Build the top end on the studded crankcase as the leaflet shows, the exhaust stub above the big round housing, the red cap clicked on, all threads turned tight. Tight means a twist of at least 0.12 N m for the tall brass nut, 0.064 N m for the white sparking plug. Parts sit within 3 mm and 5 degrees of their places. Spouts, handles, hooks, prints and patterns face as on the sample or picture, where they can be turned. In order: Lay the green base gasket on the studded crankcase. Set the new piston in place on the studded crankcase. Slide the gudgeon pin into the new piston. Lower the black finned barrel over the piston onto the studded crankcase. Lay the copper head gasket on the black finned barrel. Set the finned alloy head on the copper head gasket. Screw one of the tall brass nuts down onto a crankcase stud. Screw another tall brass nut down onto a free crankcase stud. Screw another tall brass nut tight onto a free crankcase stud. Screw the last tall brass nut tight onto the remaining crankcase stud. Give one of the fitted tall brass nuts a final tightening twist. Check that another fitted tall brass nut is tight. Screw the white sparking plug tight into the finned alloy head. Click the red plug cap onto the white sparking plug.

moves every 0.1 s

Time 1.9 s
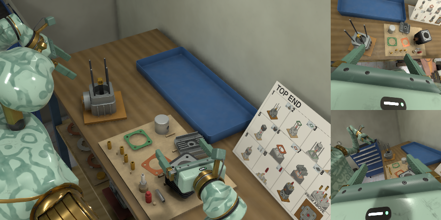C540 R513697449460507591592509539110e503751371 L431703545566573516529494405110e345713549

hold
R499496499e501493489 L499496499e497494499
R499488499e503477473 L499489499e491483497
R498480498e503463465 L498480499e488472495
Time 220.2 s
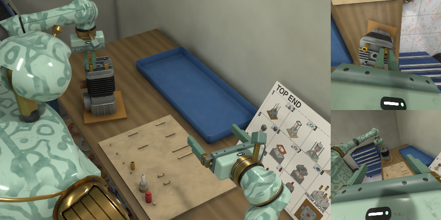C540 R531682445457507590590509542110e526720344 L441724577500600500401500488012e375675548

L500500499500559500500e500501500
L500500499500559500500
L500500499500559500500
L500500499500560500500
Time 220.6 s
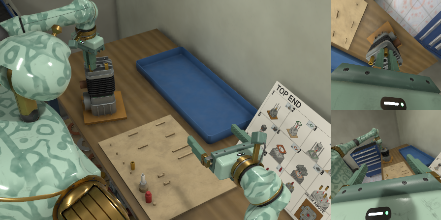C540 R531682445457507590590509542110e526720344 L441724577500600500420500560012e375677548

L500500499500559500500
L500500499500559500500
L500500499500559500500
L500500499500559500500
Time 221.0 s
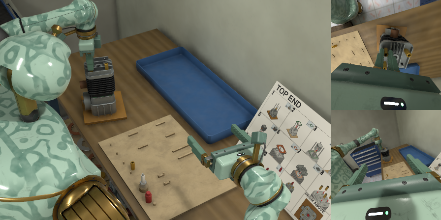C540 R531682445457507590590509542110e526720344 L441724577500600500495500600012e375679548

L500500499500558500500
L500500499500559500500
L500500499500559500500
L500500499500559500500
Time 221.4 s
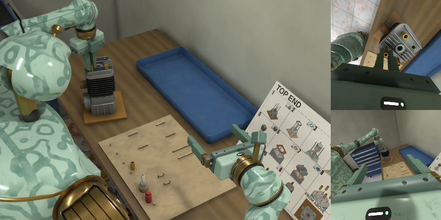C540 R531682445457507590590509542110e526720344 L441724577501600500580499560012e375681548

L500500499500559500500
L500500499500559500500
L500500499500559500500e500502500
L500500499500559500500
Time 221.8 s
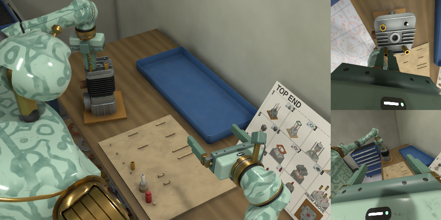C540 R531682445457507590590509542110e526720344 L441724577501600500597499477012e375683548

L500500499500559500500
L500500499500559500500
L500500499500559500500
L500500499500559500500
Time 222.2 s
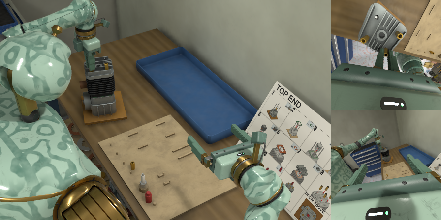C540 R531682445457507590590509542110e526720344 L441724577501600500545500411012e376685548

L500500499500544500500
L500500499500520500500
hold
hold
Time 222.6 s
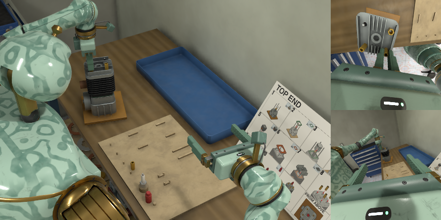C540 R531682445457507590590509542110e526720344 L441724577501600500518500402012e377687548

L500500499500500500510
hold
hold
hold
L499499500500494500500
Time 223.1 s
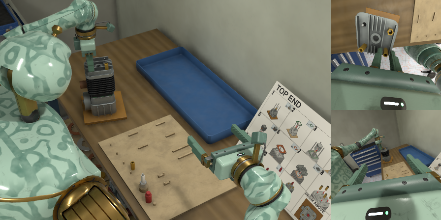C540 R531682445457507590590509542110e526720344 L441724577501600500517500402022e377687548

L499499500500474500500
L499500500500453500500
L500500500501443500500
L500499500501442500500
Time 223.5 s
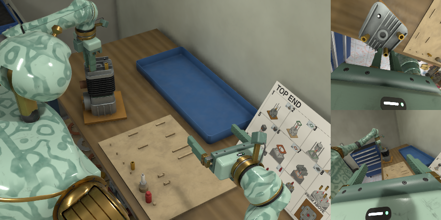C540 R531682445457507590590509542110e526720344 L441725577500600500568500427022e376685548

L500499500500442500500
L499499500500442499500
L500500500500442499500
L500500499500442500500
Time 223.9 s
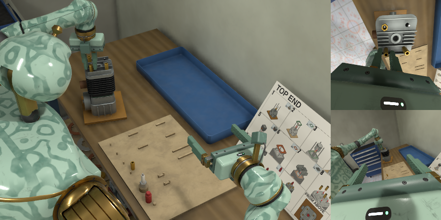C540 R531682445457507590590509542110e526720344 L441724577501600500600499504022e375682548

L500499500500442500500
L500499500500442500500
L499499500500442500500
L499499500500442500500
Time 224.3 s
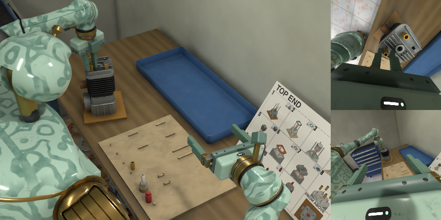C540 R531682445457507590590509542110e526720344 L441724577500600501563499578022e375680548

L500500499500442500500
L500500499500442499500
L500499500500442499500
L500499500500442500500
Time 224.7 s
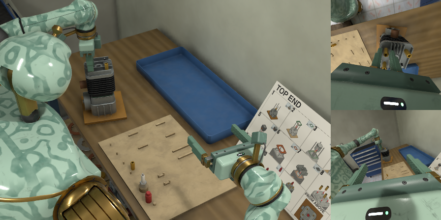C540 R531682445457507590590509542110e526720344 L441724577501600501493499600022e375678548

L500500500500442500500
L500500500500442500500
L499500500500442499500
L500499499500442499500
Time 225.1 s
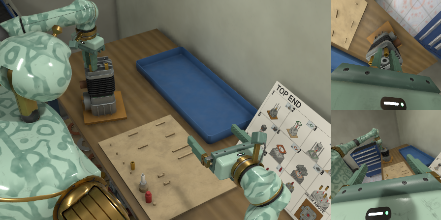C540 R531682445457507590590509542110e526720344 L441725577500600500414500551022e375677548

L499499499500443500500
L500499500500448500478
L500500500500468499500
L500500500500488499500
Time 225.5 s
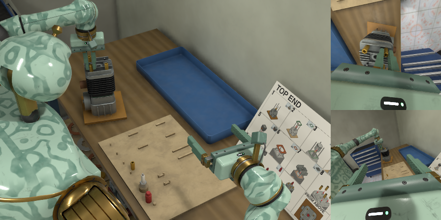C540 R531682445457507590590509542110e526720344 L441725577500600500401500484012e374676548

hold
L500500500500506500500
L500500500500527500500
L500500500500547500500
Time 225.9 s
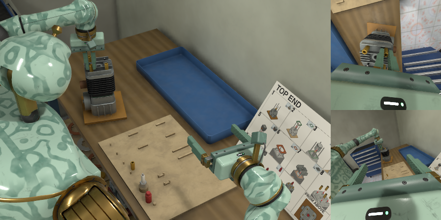C540 R531682445457507590590509542110e526720344 L441725577500600500400500499012e374676548

L500500499500556500500
L500500499500558500500e500501500
L500500499500558500500
L500500499500558500500
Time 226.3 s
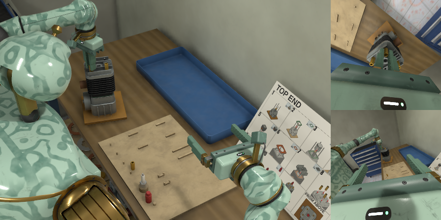C540 R531682445457507590590509542110e526720344 L441725577501600500432500573012e374677548

L500500499500558501500
L500500499500558501500
L500500499500559501500
L500500499500558501500
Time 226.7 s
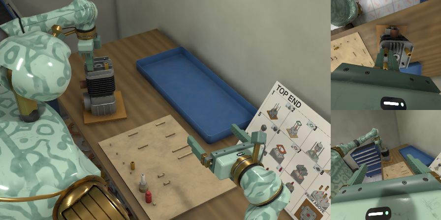C540 R531682445457507590590509542110e526720344 L441725577501600500511500599012e375679548

L500500499500558501500
L500500499501558501500
L500500499501558500500
L500500499501558500500
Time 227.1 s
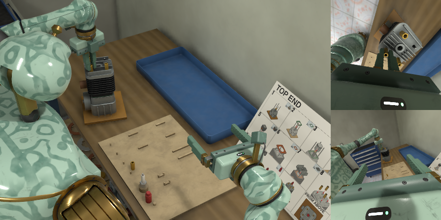C540 R531682445457507590590509542110e526720344 L441725577501600500582499557012e375681548

L500500499501558500500
L500500499501558500500
L500500499501558500500
L500500499501559500500e500503500
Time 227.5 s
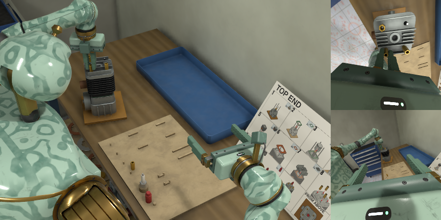C540 R531682445457507590590509542110e526720344 L441725577500600500597499475012e376684548

L500500499501558500500
L500500499501558500500
L499500499501558500500
L499500499501553500500
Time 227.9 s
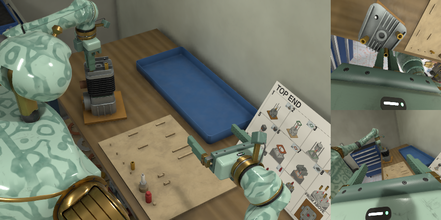C540 R531682445457507590590509542110e526720345 L441725577500600500544500410012e376686548

L500500499501532499500
hold
hold
L500500499500500499510
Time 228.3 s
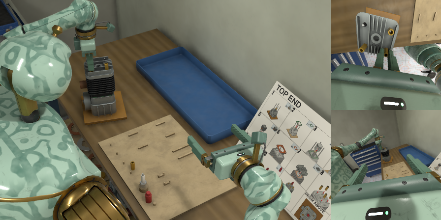C540 R531682445457507590590509542110e526720345 L441725577500600500517500402012e377687548

hold
L499500499501499500500
L499499500501484500500
L500499500500462500500
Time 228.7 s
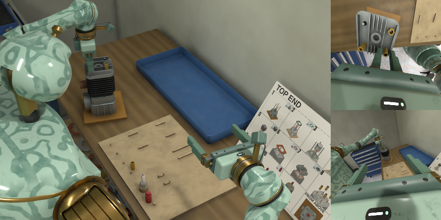C540 R531682445457507590590509542110e526720345 L441725577500600500526500403022e376687548

L500499500500447499500
L500499500500443499500
L499499500500442500500
L499500500500442500500
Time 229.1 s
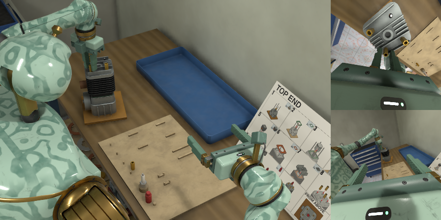C540 R531682445457507590590509542110e526720345 L441725577501600500582499443022e375684548

L500500500500442500500
L500499500500442500500
L500499499500442500500
L500500499500442500500
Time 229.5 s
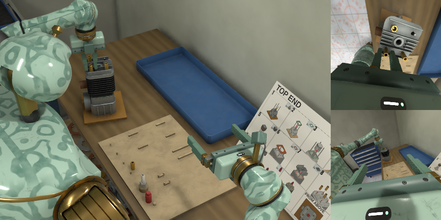C540 R531682445457507590590509542110e526720345 L441725577501600500594499535022e375682548

L500500500500442500500
L499499500500442500500
L499499500500442500500
L500499500500443500500
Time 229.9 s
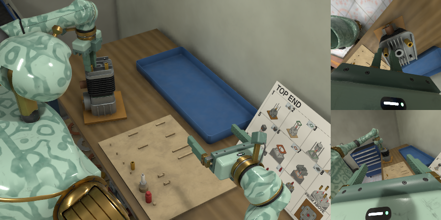C540 R531682445457507590590509542110e526720345 L441725577500600500535500594022e375680548

L500500500500442500500
L500500499500442499500
L500499500500442499500
L500499500500442500500
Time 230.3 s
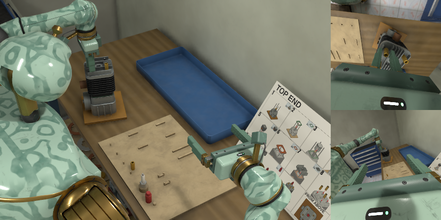C540 R531682445457507590590509542110e526720345 L441725577501600500452500588022e374678548

L500499500500442500500
L500500499500442500500
L499500499500442499500
L499500500500442499478
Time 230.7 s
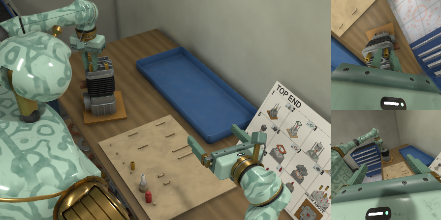C540 R531682445457507590590509542110e526720345 L441725577500600500402500521022e374676548

L500499500500457500500
L500499500500480500500
hold
hold
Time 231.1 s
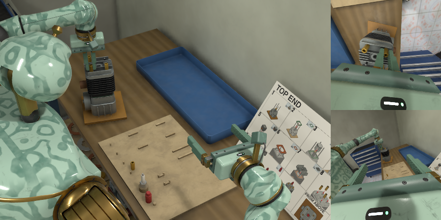C540 R531682445457507590590509542110e526720345 L441725577501600500402501482012e374676548

L500499500500516500500
L500499500500538500500
L500499500500553500500e500499500
L500499500500557500500
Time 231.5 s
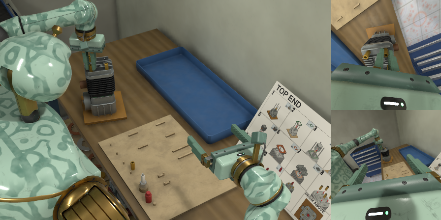C540 R531682445457507590590509542110e526720345 L441725577501600500404501528012e374676548

L500499499500558501500
L500499499500559501500
L500499499500558501500
L500499499500558501500
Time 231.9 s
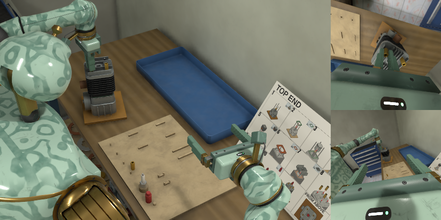C540 R531682445457507590590509542110e526720345 L441725577501600500458501591012e374678548

L500499499501558501500
L500499499501558501500
L500499499501559500500
L500499499501558500500
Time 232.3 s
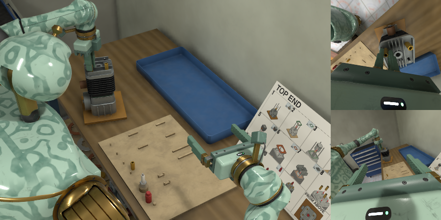C540 R531682445457507590590509542110e526720345 L441725577501600500542500591012e375680548

L500499499501558500500
L500499499501558500500
L500499498501558500500
L500499498501558500500
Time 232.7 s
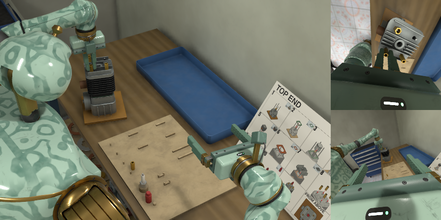C540 R531682445457507590590509542110e526720345 L441725577500600500596500529012e375682548

L500499498501559500500
L500499498501558500500
L500499498501558499500
L500499498501558499500
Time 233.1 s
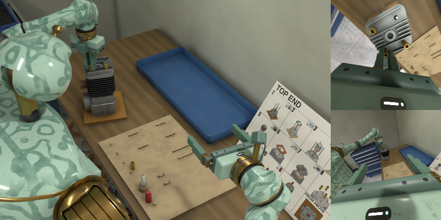C540 R531682445457507590590509542110e526720345 L441725577500600500589500455012e376685548

L499499499501558499500
L499500499500558499500
L499500499500543499500e498502499
L499499499500520499500
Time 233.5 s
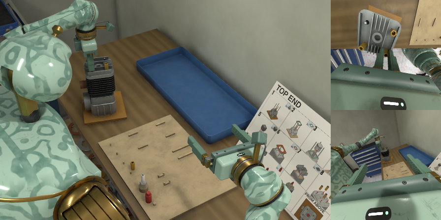C540 R531682445457507590590509542110e526720344 L441725577500600500527500404012e377687548

L499499499500505499500
hold
L499499499500500499510
hold
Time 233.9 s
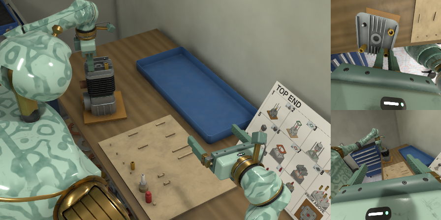C540 R531682445457507590590509542110e526720344 L441725577500600500517500401023e376687548

hold
L500500499500484500500
L500500500500461500500
L500500500500447499500
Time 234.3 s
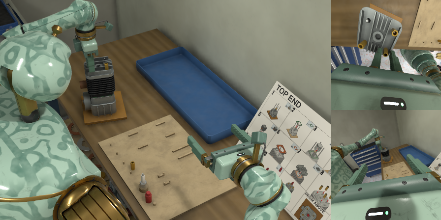C540 R531682445457507590590509542110e526720345 L441725577501600500533500406022e376686548

L499499500500443499500
L499499500500442500500
L500499500500442500500
L500499500500443500500
